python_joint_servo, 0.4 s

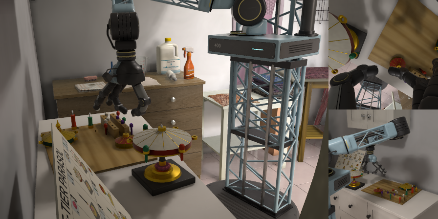R joints 46 75 73 109 -81 69 135, 686 38 957, 0 1 -100, 26 -97 -1, 23, tips 0 -24 158, 30 124 157, 0 22 160, -30 125 157. Torso joints 635. Base. Camera 1205 898 1283, -58 -76 -30, -79 61 -2
arm.servo_j([0.795, 1.314, 1.275, 1.906, -1.410, 1.205, 2.350])
arm.gripper.move(0.023)
arm.move_thumb(0.000, -0.024, 0.158)
arm.move_index(0.030, 0.124, 0.157)
arm.move_middle(0.000, 0.022, 0.160)
arm.move_ring(-0.030, 0.125, 0.157)
torso.move(0.635)
base.move(0.000, 0.000, 0.000)

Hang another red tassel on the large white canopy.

arm.servo_j([0.977, 1.311, 1.238, 1.999, -1.455, 1.162, 2.342])
